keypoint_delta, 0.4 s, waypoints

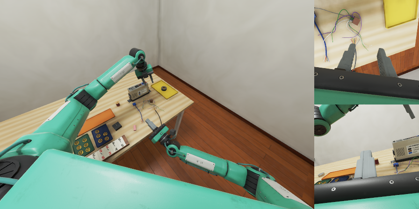R -56 528 337, -69 -28 66, 66 12 74, 0. L -60 460 621, 25 96 10, 93 -27 25, 43. Camera 684, 0 75 66, 100 0 0

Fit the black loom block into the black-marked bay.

R520581453578527571597530558 L500500500
